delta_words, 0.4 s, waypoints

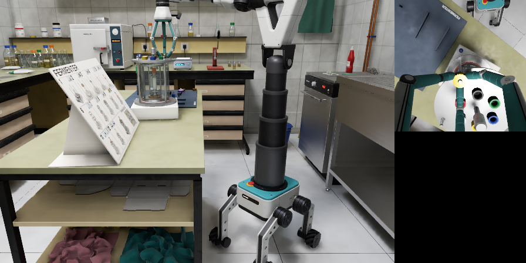R -149 76 1380, 0 100 0, 7 0 -100, 22, tips 0 -17 198, 15 9 199, -15 8 199. Base. Camera 1157, 0 30 95, 100 0 0

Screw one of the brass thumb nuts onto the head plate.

R up 1 tipaway 0 open 9t500495500i504502500m495502501
